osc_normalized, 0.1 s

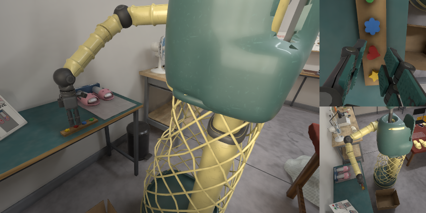R 548 329 835, 0 0 -100, -93 37 0, 31. Base. Camera -171 645 1289, 47 -75 -46, -83 -56 7

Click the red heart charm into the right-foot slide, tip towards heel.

[0.001, -0.002, -0.031, 0.000, 0.000, 0.000, 0.44, 0.000, 0.000, 0.000]
